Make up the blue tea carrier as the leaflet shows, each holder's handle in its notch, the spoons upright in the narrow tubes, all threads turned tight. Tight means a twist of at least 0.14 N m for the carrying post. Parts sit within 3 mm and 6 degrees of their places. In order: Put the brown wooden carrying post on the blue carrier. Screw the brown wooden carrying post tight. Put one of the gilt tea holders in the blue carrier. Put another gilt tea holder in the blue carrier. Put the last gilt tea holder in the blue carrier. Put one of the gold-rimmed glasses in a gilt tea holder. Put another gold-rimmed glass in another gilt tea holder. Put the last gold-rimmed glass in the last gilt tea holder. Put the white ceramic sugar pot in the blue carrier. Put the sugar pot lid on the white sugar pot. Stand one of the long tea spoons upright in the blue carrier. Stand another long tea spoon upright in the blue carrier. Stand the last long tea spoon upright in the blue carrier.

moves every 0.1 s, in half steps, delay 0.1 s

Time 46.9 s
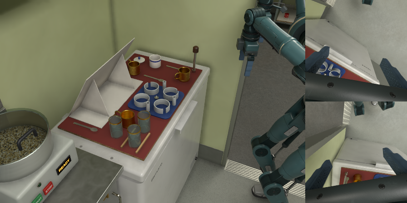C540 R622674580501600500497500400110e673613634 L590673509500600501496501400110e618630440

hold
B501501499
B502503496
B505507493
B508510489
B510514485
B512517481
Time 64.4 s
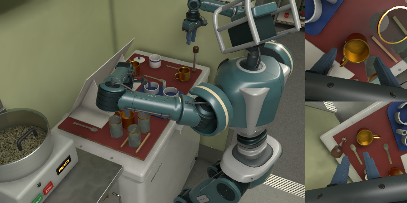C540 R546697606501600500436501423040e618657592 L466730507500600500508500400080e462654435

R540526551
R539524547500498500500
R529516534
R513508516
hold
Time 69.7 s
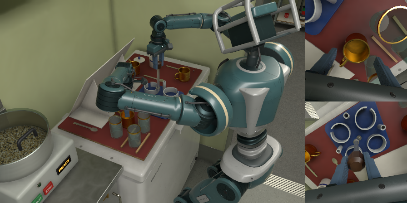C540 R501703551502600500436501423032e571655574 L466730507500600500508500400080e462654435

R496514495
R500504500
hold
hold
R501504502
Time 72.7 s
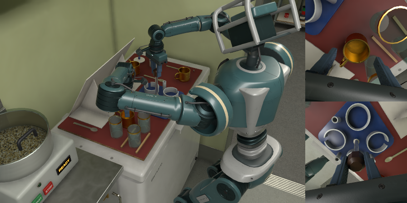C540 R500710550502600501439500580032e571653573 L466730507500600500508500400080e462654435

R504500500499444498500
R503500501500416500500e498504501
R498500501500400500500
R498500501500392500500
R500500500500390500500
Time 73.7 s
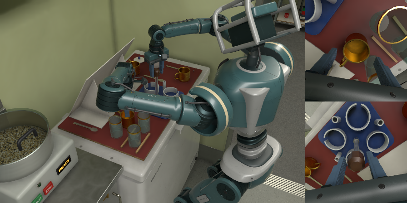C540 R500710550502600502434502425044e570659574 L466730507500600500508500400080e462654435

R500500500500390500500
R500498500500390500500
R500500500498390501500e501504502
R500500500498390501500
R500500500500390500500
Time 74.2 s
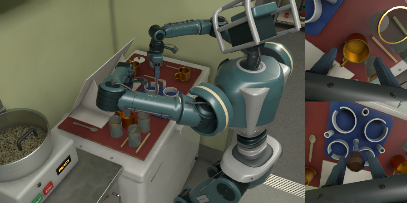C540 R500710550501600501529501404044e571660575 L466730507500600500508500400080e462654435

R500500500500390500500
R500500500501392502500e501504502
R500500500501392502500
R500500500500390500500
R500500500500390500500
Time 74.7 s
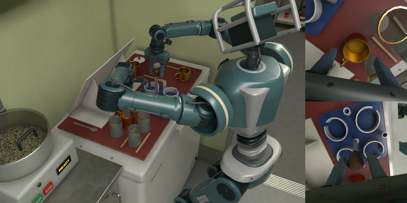C540 R500710550501600500599499483044e571662575 L466730507500600500508500400080e462654435

R500500500500390500500e500502500
R500500500500390500500
R500500500500390500500
R500500500500390500500
R500500500500390500500e499498498
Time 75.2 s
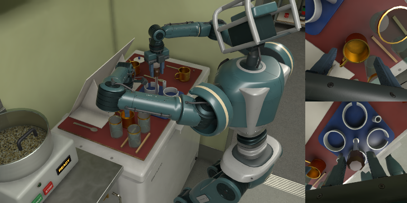C540 R500710550502600500573499568044e570664575 L466730507500600500508500400080e462654435

R500500500498390501500
R500500500498394501500
R500500500500408500500
R500500500500434500483
R500500500500488500500
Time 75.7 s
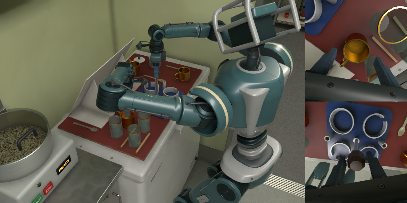C540 R500710550502600500496500600044e570665575 L466730507500600500508500400080e462654435

R500502500500540500500e503492501
R500500500500580500500
R499500498500600500500
R500500500500608500500
R500500500500610500500e503496503
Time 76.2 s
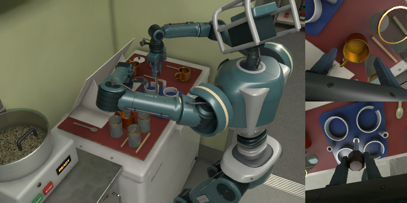C540 R500710550501600500568499573033e570664575 L466730507500600500508500400080e462654435

R500500500502610499500
R500500500502610499500e502488499
R500500500500610500500
R500500500500610500500
R500500500499610498500
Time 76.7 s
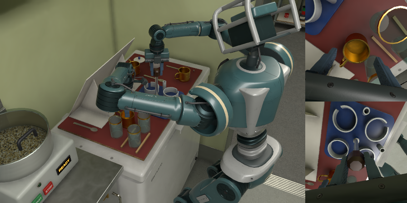C540 R500710550500600500598500481033e571663575 L466730507500600500508500400080e462654435

R500500500499612498500e499490498
R502500499499610498500
R502500499499610498500
R502500499499610498500e499494498
R502500499499610498500
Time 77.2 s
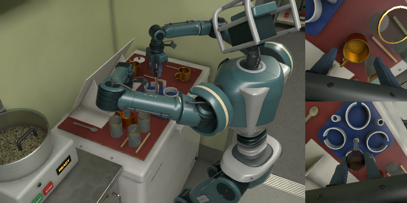C540 R500710550500600501545501411033e571661575 L466730507500600500508500400080e462654435

R502500499499610498500e498488496
R502500499499612498500
R502500499499610498500
R504500498499610498500e498488496
R504500498499610498500
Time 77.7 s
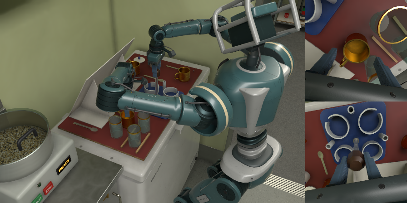C540 R500710551501600502448502415033e571658574 L466730507500600500508500400080e462654435

R504500498499610498500
R503500497499610498500
R501500497499610498500e498492496
R501500497499610498500
R501498497499610498500e500486496
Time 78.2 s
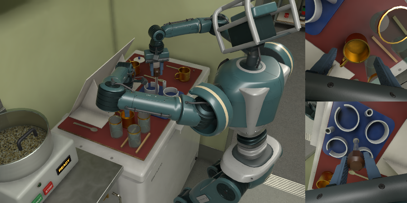C540 R500710551502600502400501510033e571656574 L466730507500600500508500400080e462654435

R501498497497610499500
R501498497499608498500
R501498497499592498500e500488496
R501498497497572499500
R501498497500540500500
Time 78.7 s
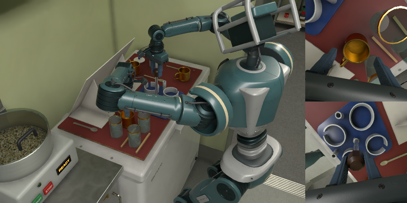C540 R500710551502600501436500577033e571653573 L466730507500600500508500400080e462654435

hold
R501498497497502499500
hold
hold
R498498496498498501511
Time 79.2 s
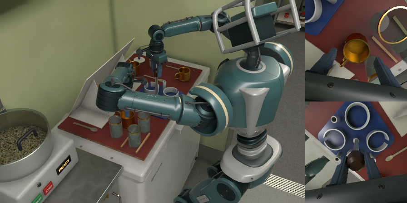C540 R500710551502600501441500581033e571653573 L466730507500600500508500400080e462654435

R496498495498494501500
R496498495498474501500
R500502500498448501500
R501502502498420501500
R501500502500402500500e498506501
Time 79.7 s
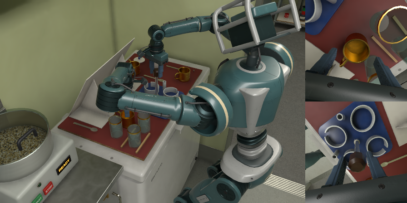C540 R500710550501600500416501555044e571655573 L466730507500600500508500400080e462654435

R500500500500396500500
R499500498500394500500
R500500500499394498500
R501500502499394498500e497506499
R500500500498394501500
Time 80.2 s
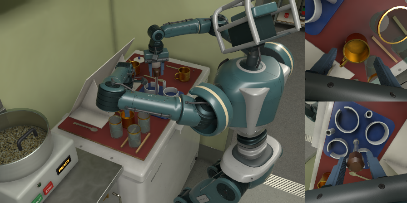C540 R500710550503600501408503462044e570657573 L466730507500600500508500400080e462654435

R500500500498394501500
R501500502500394500500
R500500500500394500500e497504499
R500500500500394500500
R500500500499394498500
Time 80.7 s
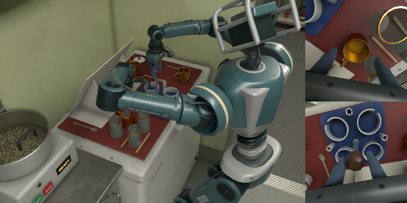C540 R500710550503600501479502402044e570659574 L466730507500600500508500400080e462654435

R500500500499392498500e500506500
R500500500498392501500
R500500500498394501500
R500502500500394500500e500502500
R500500500500394500500
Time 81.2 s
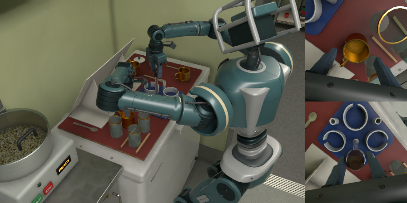C540 R500710550503600502570500429044e569661574 L467730507500600500508500400080e462654435

R500500500500394500500
R500500500498394501500
R500500500500394500500e501504502
R500500500500394500500
R500500500500394500500
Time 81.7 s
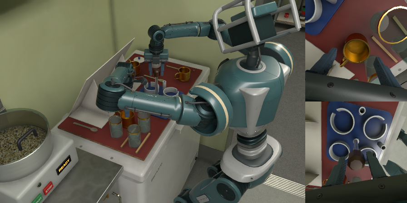C540 R500710550501600502596498528044e570663574 L466730507500600500508500400080e462654435

R500500500497394499500e500502500
R500500500497394499500
R498500501500392500500
R500500500500396500500
R500500500498412501500e501502502
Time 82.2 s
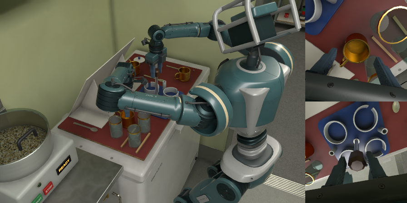C540 R500710550502600502540498592044e569664574 L466730507500600500508500400080e462654435

R500500500498436501483
R500500500500486500500
R500500500500538500500
R498500496500578500500e499496498
R498500496502598499500
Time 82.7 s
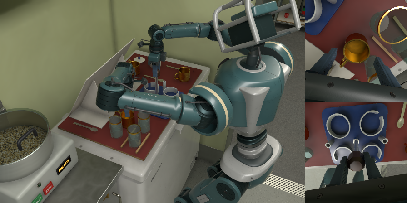C540 R500710550501600501542498591033e570664575 L467730507500600500508500400080e462654435

R500500496502606499500e498490496
R500500496503608501500
R498500496502608499500
R498500496502608499500
R500500496502608499500e499492498
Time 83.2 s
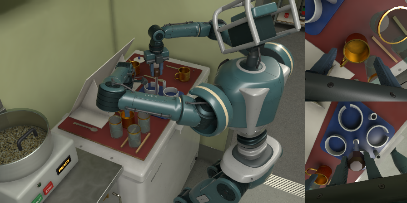C540 R500710551502600502599498517033e570663574 L467730507500600500508500400080e462654435

R498500496502608499500
R498500496502608499500
R498500496500608500500e498490496
R498500496500610500500
R498500496502610499500
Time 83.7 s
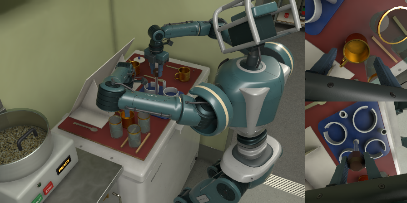C540 R500710551503600502561500421033e570661574 L467730507500600500508500400080e462654435

R498500496502608499500
R498500496500608500500e499490498
R498500496500608500500
R497500497502608499500
R497498497502608499500
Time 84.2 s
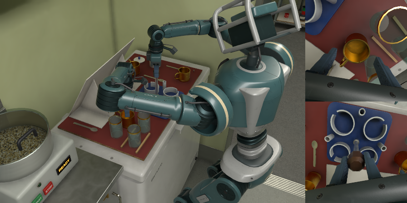C540 R500710550504600501478502402033e570660574 L467730507500600500508500400080e462654435

R497498497503608501500e501486497
R497498497503608501500
R497498497503608501500
R497498497503608501500
R497498497502608499500e501488497
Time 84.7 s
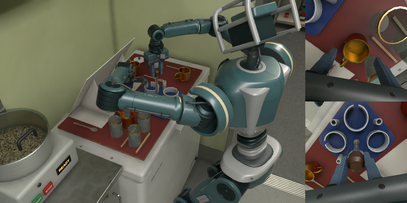C540 R500710550502600500407502463032e570658574 L467730507500600500508500400080e462654435

R498498496502608499500
R498498496502608499500e500482496
R498498496502608499500
R498498496502602499500
R498498496501566497500
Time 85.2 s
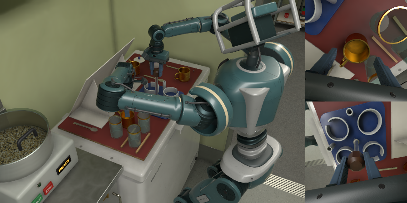C540 R500710550501600500417501555032e571655574 L466730507500600500508500400080e462654435

hold
hold
R498498496500502500500
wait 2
R498498496500526500500
R498498496500548500500
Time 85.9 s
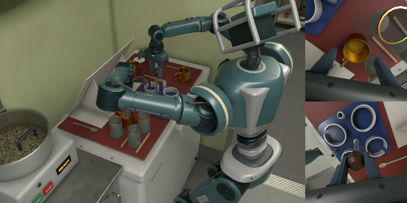C540 R500710550501600501424501566032e571655573 L467730507500600500508500400080e462654435

R498498496500538500500
R498498496500516500500e498490496
hold
hold
R498498496500474500511
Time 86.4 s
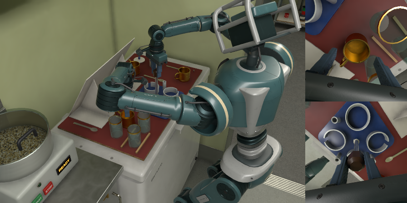C540 R500710550501600501440500580032e571653573 L466730507500600500508500400080e462654435

R498498496500444500500
R499498498500418500500
R500500500500400500500
R501500502500392500500e498508501
R501500502500390500500
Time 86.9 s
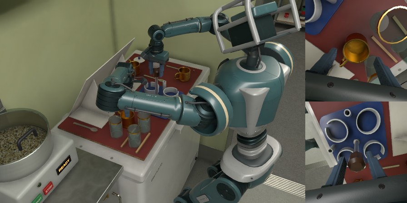C540 R500710550502600501401501517043e570656574 L466730507500600500508500400080e462654435

R500500500500390500500
R500500500500390500500e498508501
R500500500500390500500
R500500500500390500500
R500500500500390500500e498508501
